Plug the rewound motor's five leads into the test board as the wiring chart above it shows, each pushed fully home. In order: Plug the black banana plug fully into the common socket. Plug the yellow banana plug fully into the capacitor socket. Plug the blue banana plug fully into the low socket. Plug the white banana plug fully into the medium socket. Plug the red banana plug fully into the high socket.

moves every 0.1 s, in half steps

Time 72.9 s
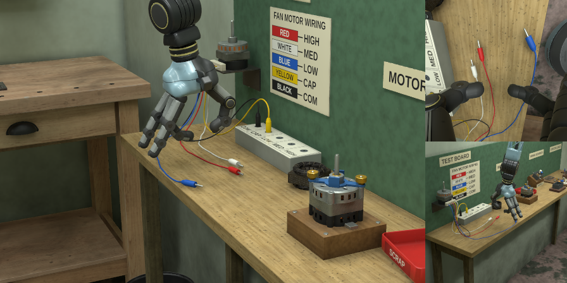C517 R486611621518598506409519464038t500468658i530621661m500530660r470624657e457432591

R457508474468480496500
R459510474468478496500i500503497e468504599
R463512475469478494500e469512593
R467512475469480494500i500503497e467518594
R469514477469480494500i500503497e464524596
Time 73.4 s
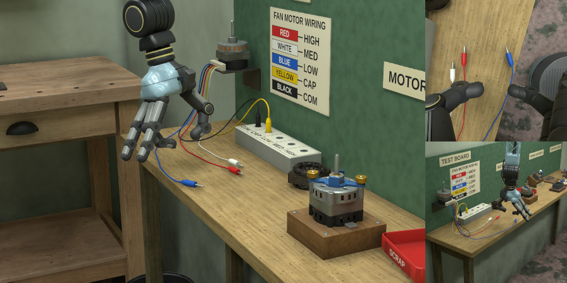C517 R477613613525595483419511442038t500468658i530618662m500530660r470624657e449433614

R472514480469480494500i500506494e465530592
R478516483469480494500
R484516486469478494500
R489516488469478494500
R493514491473482494500
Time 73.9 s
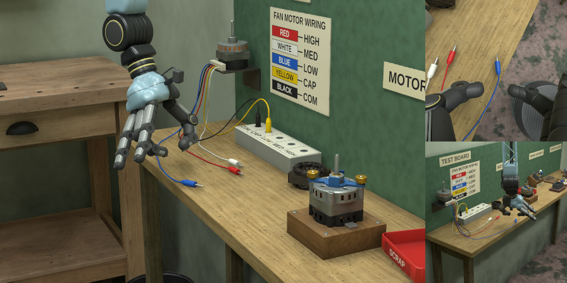C517 R472616608536586464433497426038t500468658i530619662m500530660r470624657e440442636

R497512495480488495500
R499508496488492498500
hold
hold
hold
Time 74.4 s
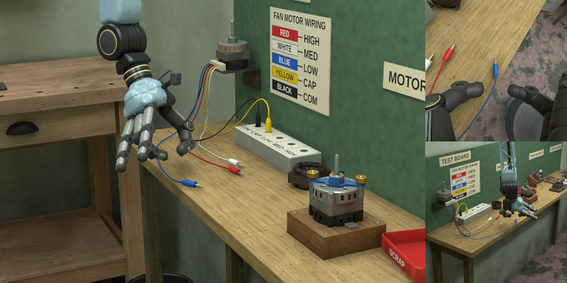C517 R472618607540581458438491422038t500468658i530619662m500530660r470624657e436447643

hold
R505512493t500501500m500499500
R512524488500500498500t500505500m500496500
R517532482m500495500
R519534480t500505500m500495500
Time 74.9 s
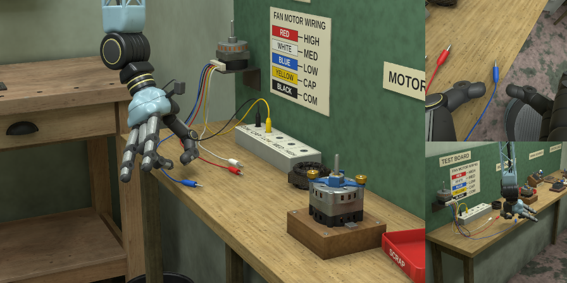C517 R475623604541581458437491423031t500472658i530619662m500526660r470624657e438452642

R517534480m500495500
R517532482t500503500m500496500e516532488
R512524486t500503500e514526488
R509516491t500499500m500499500e509514491
R503508496500500500500t500501499i500505496m500496499r500498502e507508493
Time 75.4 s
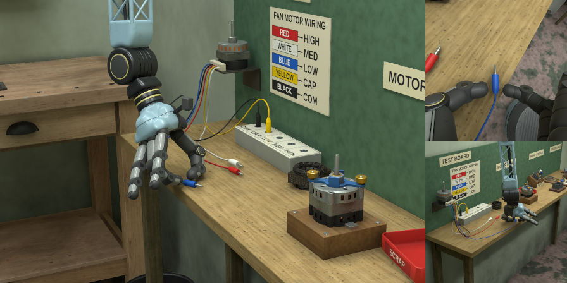C517 R478630601541581458437491423023t500474658i530619662m500521660r470624657e442459639

Ri500506495m500499500r500501500e502504498
Rm500499500
Rt500502500m500501500
R500500500m500499500
R500506500t500505500m500496500
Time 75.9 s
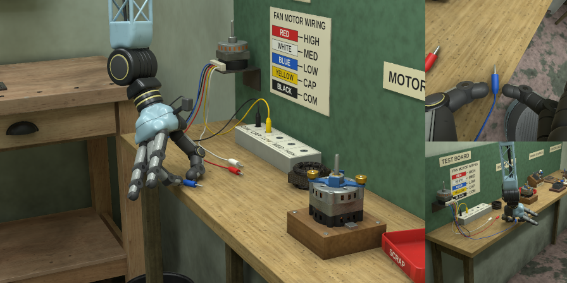C517 R478630601541581458437491423020t500476658i530625657m500520660r470624658e442460639

R502510500t500505500
R500510498m500496501
Rt500503501m500495500
Rm500499500
Rt500503501m500501500
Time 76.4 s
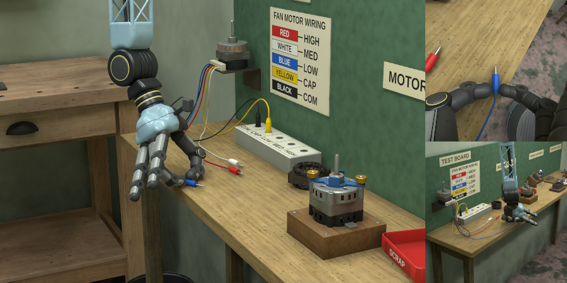C517 R479630601541581458437492422010t500481657i530625657m500514660r470624658e442460639

hold
Rt500503501
R497506495t500503502
R497502495
R499498496t500503502
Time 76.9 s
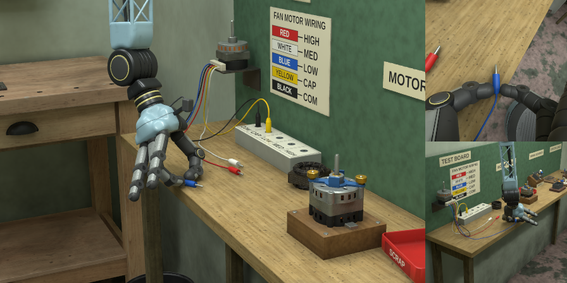C517 R478630601541581458437492423008t500484657i530625657m500516660r470624658e442460639

R498494498t500503501
R500488498t500504500
R500482500t500504500
R500478500t500504500
R500474500t500500499m500496498
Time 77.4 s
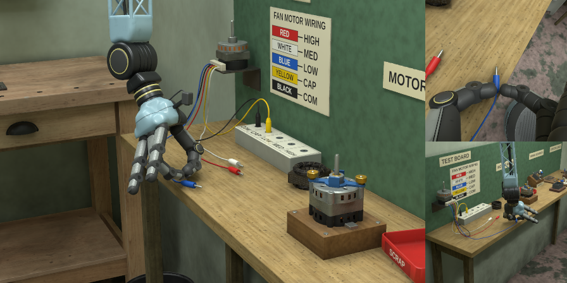C517 R478626600541581458437491423003t500489658i530625657m500516660r470624658e441456639

R500472500t500505496i500497503m500488494r500497502
R500476500t500502500i500500499m500497500r500501499
R500486500i500501499m500497502r500502498
Ri500502498m500498502
Rm500496500
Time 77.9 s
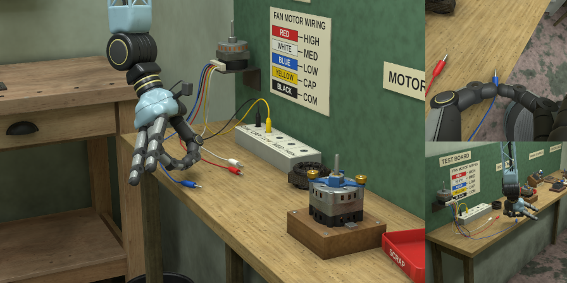C517 R478622601541581458437491423000t500490658i530625657m500510660r470622660e440452639

Rt500502499i500498502m500497499r500502498
R498498502i500496504m500498498
R486488510502500498500t500496499i500497503m500503499
R475476519505500497500t500487500i500499500m500512500r500504496e494474497
R469478522505500497500t500483501i500502498m500518500
R471488520504500499500t500481502i500504496m500516501
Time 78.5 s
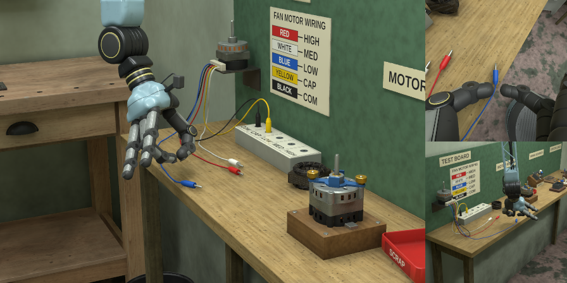C517 R474618604542581460437494422016t500481658i530620661m500520660r470621661e439447639

R482496514i500505496r500503497
R493498505i500505496m500504500
hold
Rt500499499i500501499r500503497
Ri500501499
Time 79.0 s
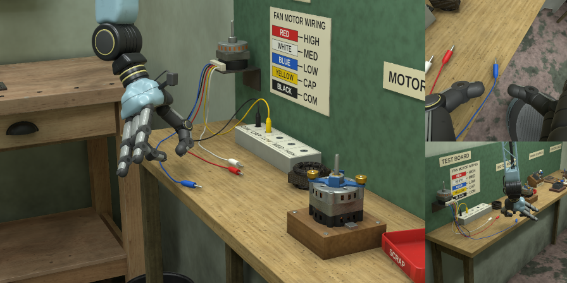C517 R471617606542582461437495422038t500468659i530623658m500530660r470619662e438446640

Rt500500499r500503497
R503506496t500507499m500496500r500506494
R509516491t500506500m500495500
R514526488m500495500
R518532486500500498500t500503500m500495500
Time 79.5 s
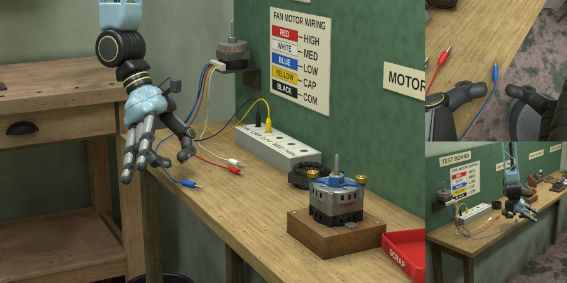C517 R474621604542582461437495422028t500474658i530623658m500525660r470619662e439450640

R518534484m500495500
R519534482t500502500
R516528486t500503500
R512522489t500500499i500501499m500498499r500505495
R507514493t500503498i500499501m500494498r500503497
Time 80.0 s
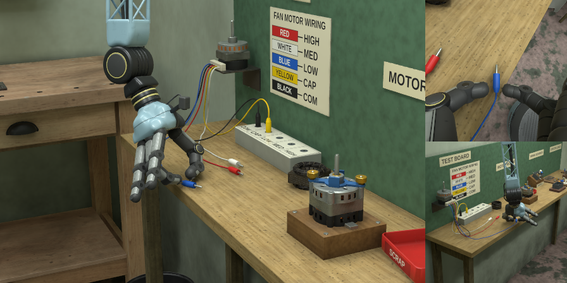C517 R478629600543581460437495422020t500476658i530623659m500520660r470619662e443458638

R503510494t500502499i500502498m500499500r500506495
Ri500501498m500498499r500506495
Rt500501501i500503497m500503501r500505496
Ri500504496r500503497
Ri500505496
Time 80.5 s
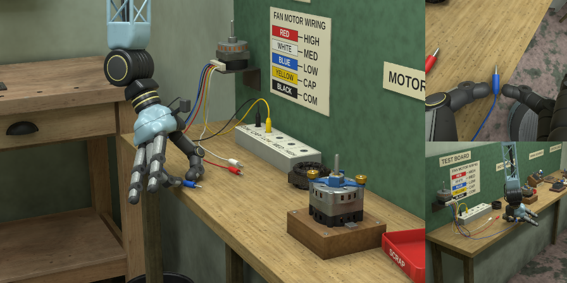C517 R478630600543581461437496422018t500478658i530622660m500520660r470623658e444460637

Ri500505496
R500502500t500504500i500503497m500497500
R500504500t500505500m500495500
R500504500t500505500
Rt500500499i500502498m500499499
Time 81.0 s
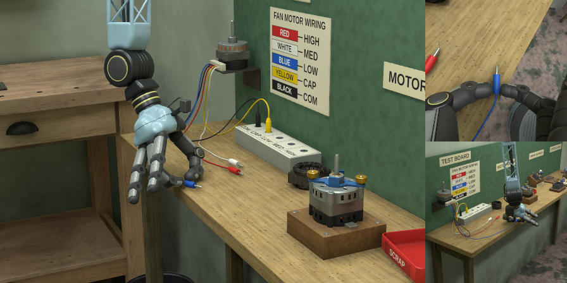C517 R478630600543581461437496422010t500482657i530622659m500516660r470624657e444460637

Rt500504498i500499500m500494497r500496504
Rt500507497i500496503m500488494r500493506
Rt500508497i500493505m500487494r500493506
Rt500505498i500494504m500493497r500492506
Ri500497502r500492506
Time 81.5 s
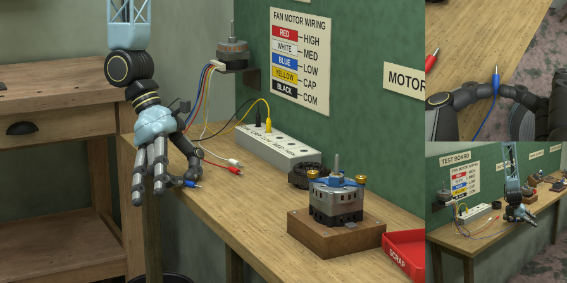C517 R478630600543581461437496422006t500484657i530608670m500513658r470616664e444460637

R500504500t500504498i500499500m500494497r500492506
R500508500t500502499i500503498m500497499r500492505
R500510500t500501500i500506496m500498499r500495503
hold
Ri500506496r500497501
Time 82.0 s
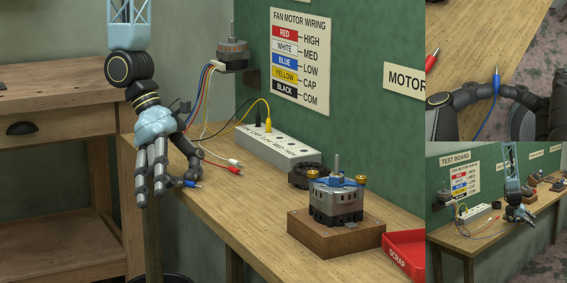C517 R478631600543581461437496422006t500484656i530610669m500514658r470607670e444460637

Ri500504497m500497500
Ri500504497r500499500
Ri500504496r500505497
R498510500i500506495r500507496
Ri500507495r500508495
Rr500506496
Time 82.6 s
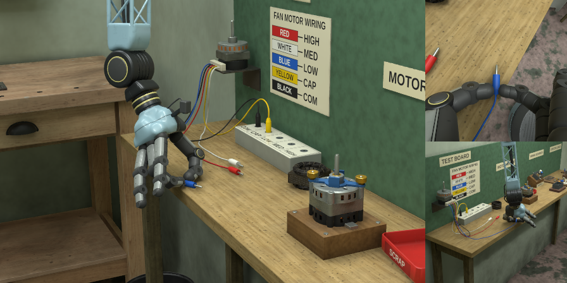C517 R478631600543581461437496422006t500484656i530612667m500514658r470611668e444460637

Ri500507495r500504497
R498506500
R498502500
R498500500
R500496500
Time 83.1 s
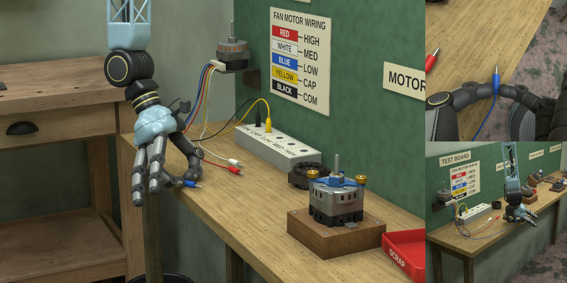C517 R478630600543581461437496422006t500484657i530619662m500513659r470614665e444460637

R500492500t500502500m500496499r500501500
R500490498
R500486498t500503499i500499501r500499501
R500482500t500504499i500497502m500495498r500496503e501482494
R500476500t500504498i500496503m500494497r500495504
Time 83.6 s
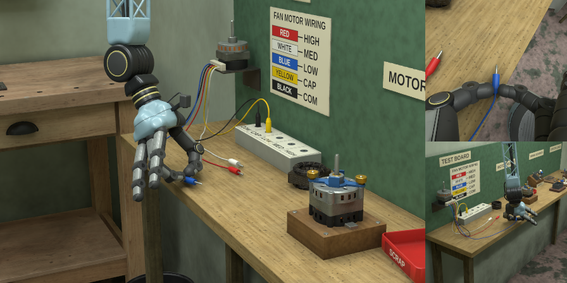C517 R478627600543581461437496422005t500484657i530618663m500513659r470614665e443457637

R500474500t500505498i500495504m500493497r500493504
R500474500i500492505m500492496r500495504
R500482500t500506497i500493505m500491496r500495503
R500490500i500494504m500491495r500494503
Ri500493504r500498501
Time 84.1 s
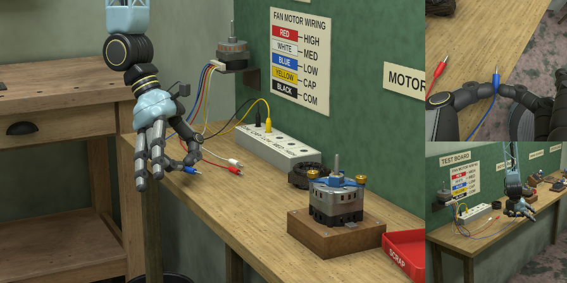C517 R478622600543581461437496422005t500484658i530609669m500512660r470605671e442451636

Ri500495503r500496502
Ri500495503r500494503
R507498505502502500500i500495502r500495503
R518490515510506501500i500496502r500495502
R529482522518510504500
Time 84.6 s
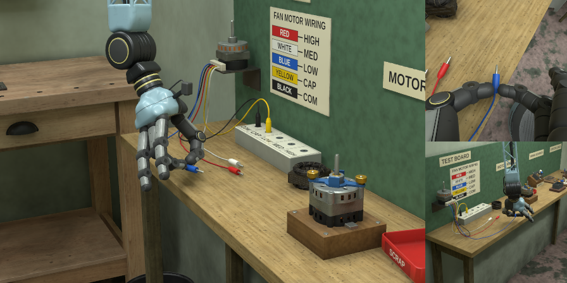C517 R480621602542583462436498424005t500484658i530600674m500512660r470599675e443449635

R537478525525516508500t500507496i500496502m500490494
R542476530529518508500i500497501r500497501
R546476533531518506500t500508495m500488493
R546476535531520506500t500510495i500498501m500486492
R548476535533520507500t500511494i500498501m500484491
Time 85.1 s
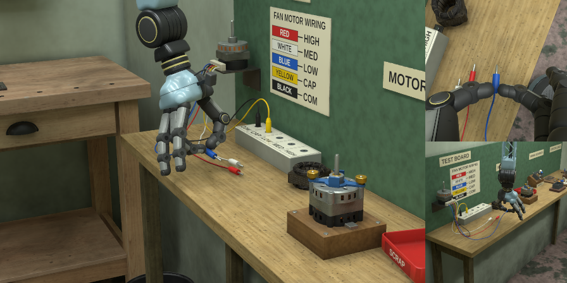C517 R491615610532592479424512437005t500484658i530597675m500513660r470595676e448438621

R549476537533520507500t500512493m500482489e518474440
R550476535531520508500t500512492i500499500m500481488e509480463
R550476535531518508500t500513492m500480488e497486494
R549478537531518506500t500514491m500479487e492494511
R549480537531520506500e500502502
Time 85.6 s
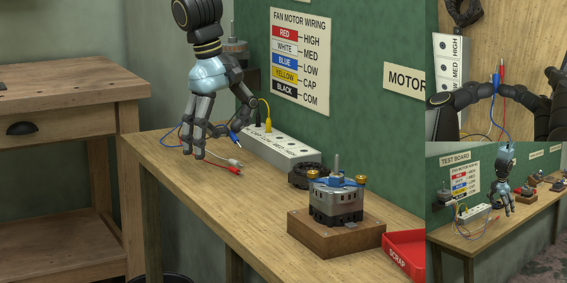C517 R504609620524597502412522457004t500485658i530595676m500512660r470595676e449434616

R548482535531520506500e511502479
R546482533531520506500e520504458
R544484530531518506500e526506447
R542486532533518507500e528512441
R538490532533520507500
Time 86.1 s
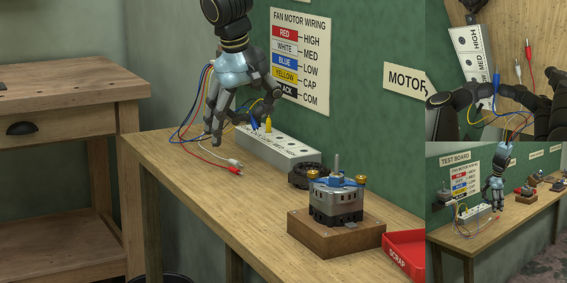C517 R516604631520594526405525481004t500485658i530595676m500512660r470595676e453435608

R535494527531520506500
R533494527532520504500
R531496526534520505500
R527498524533520507500
R523502521531520506500
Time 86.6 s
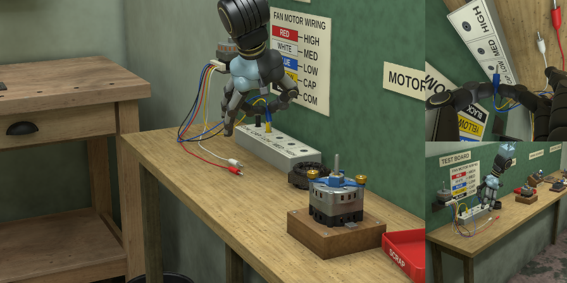C517 R524603638521585549402520506004t500485658i530595676m500512660r470595676e459441593

R521502521532520504500
R516506516533520507500
R514508514533520507500
R512510512531518506500
R509510511532518504500
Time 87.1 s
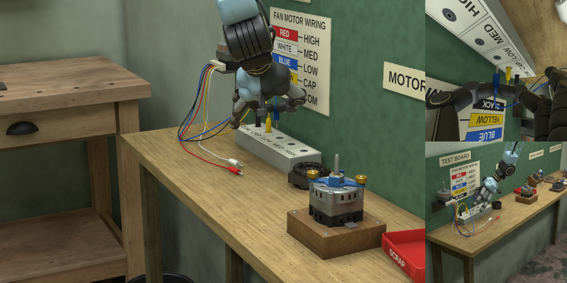C517 R529604644527569567405509529004t500485659i530595676m500512660r470595676e465452580

R505514511528518504500
R505518507520512503500
R503516506510506501500
R499510504t500513492i500499500m500482490
Rt500509494i500498501m500487493r500498501
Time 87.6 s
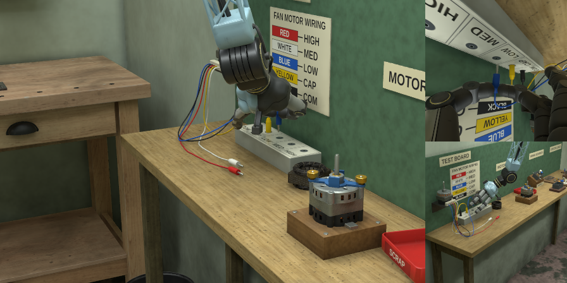C517 R530607646532560574408501538004t500485659i530594676m500513660r470595676e467461574

Rt500507495m500490495
Rr500499501
R500504500i500501500
R502508502502500498500r500501500
R502512502
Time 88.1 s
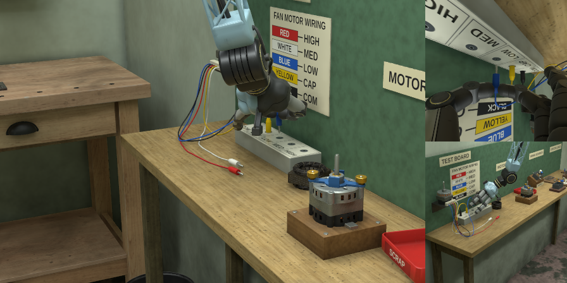C517 R530608646532559574408502538004t500485658i530594677m500513660r470594677e467462573

R502514500500500498500
R500512500
R498510500
R500510500
R500512500
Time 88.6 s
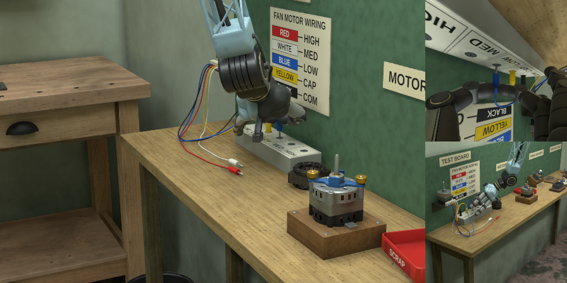C517 R531611646532559574408502538004t500485658i530594677m500513660r470594677e467465574

R500510500
hold
Rm500489494
Rt500507496m500490494
Rt500508495m500488493
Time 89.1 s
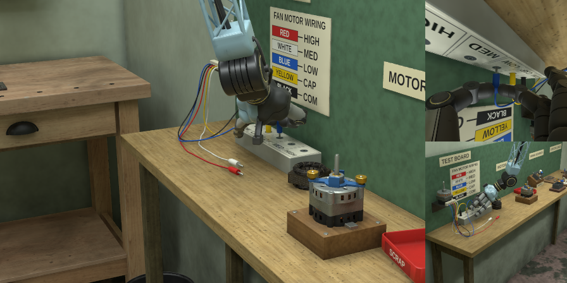C517 R531612646532559574408502538004t500485658i530594677m500513660r470594677e467466574

R500508500t500510494m500485491r500500499
R500516500t500511493m500483490
R498522500t500512492m500481488
R500522500m500482489
R498522498m500481488e501518494
